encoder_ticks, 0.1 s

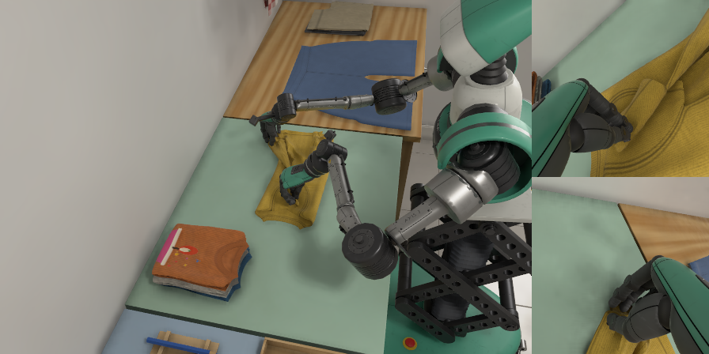R joints 50 17 -39 74 0 -92 76, 626 -206 16, 0 0 -100, 65 -76 0, 7, tips 15 33 125, 21 53 126, 4 56 125, -13 55 122, -28 59 109. L joints 61 36 -76 112 25 -81 74, 487 48 33, 0 -1 -100, -100 0 0, 0, tips 13 -43 125, 21 -49 125, 3 -51 127, -13 -47 122, -28 -49 109. Torso joints 235. Base. Camera 267 1043 1067, 21 -70 -68, -97 -24 -6
2612,2238,1607,2895,2049,997,2913,7,15,33,125,21,53,126,4,56,125,-13,55,122,-28,59,109,2747,2457,1179,3325,2330,1128,2892,0,13,-43,125,21,-49,125,3,-51,127,-13,-47,122,-28,-49,109,235,0,0,2048

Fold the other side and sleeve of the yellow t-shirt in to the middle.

2609,2236,1605,2895,2046,997,2916,0,15,39,125,21,47,125,4,51,125,-12,49,122,-28,54,109,2747,2457,1179,3323,2331,1129,2891,0,17,-64,118,20,-42,122,4,-44,123,-13,-47,122,-28,-49,109,234,0,0,2048
